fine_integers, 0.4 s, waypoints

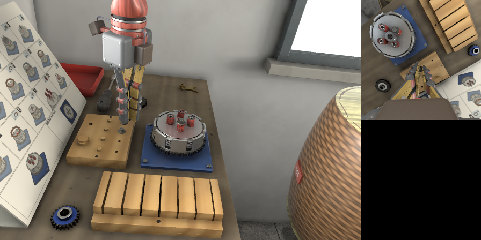R 616 58 922, 1 0 -100, 30 95 0, 6. Base. Camera 432 551 1256, 11 -83 -55, -97 -20 12
61575,5753,92243,4756,30985,14,598,0,0,0

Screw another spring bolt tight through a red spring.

54549,1451,96072,4774,31050,-14,0,-3,-5,-1
